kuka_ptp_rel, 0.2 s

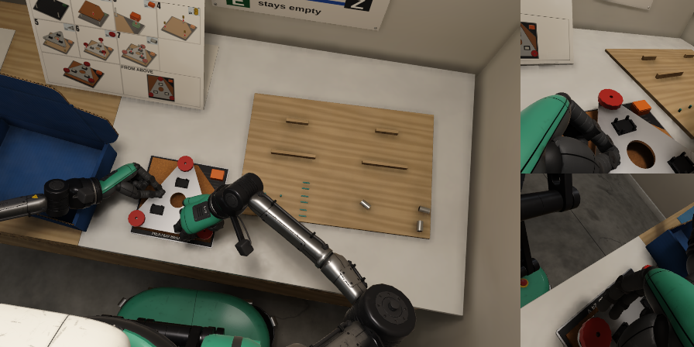R joints 44 51 -66 112 89 -66 -61, 321 -83 63, 1 -1 -100, -32 95 -1, 42, tips 15 18 124, 24 75 125, 6 75 126, -10 40 66, -22 39 60. L joints 58 55 -100 103 -6 2 129, 399 38 43, -19 -77 -61, -97 24 0, 0, tips 17 -46 123, 17 -53 126, 6 -45 63, -10 -43 56, -22 -42 51. Torso joints 364. Base. Camera 124 -239 1146, 30 4 -95, 12 -99 0

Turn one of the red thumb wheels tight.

R: PTP_REL {A1 4.74, A2 -7.75, A3 -2.59, A4 -8.37, A5 4.10, A6 -14.58, A7 -20.03}
R: GRIP(41.7)
